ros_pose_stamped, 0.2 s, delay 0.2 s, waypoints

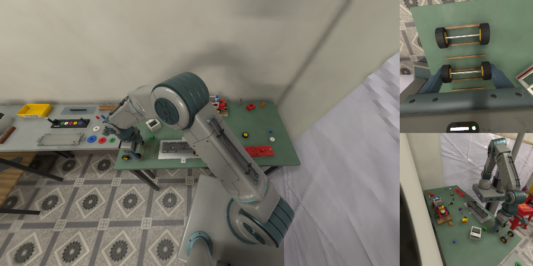R 207 567 39, 0 0 -100, 95 31 0, 87. Base. Camera -9 187 675, 52 14 -84, 28 -96 1
pose: {position: {x: 0.2074, y: 0.5669, z: 0.0387}, orientation: {x: 0.587, y: 0.809, z: 0.001, w: 0.001}}
gripper: {position: 0.0871}
base: {forward: 0.0000, left: 0.0000, turn_left: 0.000}

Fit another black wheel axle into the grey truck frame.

pose: {position: {x: 0.2381, y: 0.4865, z: 0.0768}, orientation: {x: 0.589, y: 0.808, z: 0.003, w: 0.000}}
gripper: {position: 0.0772}
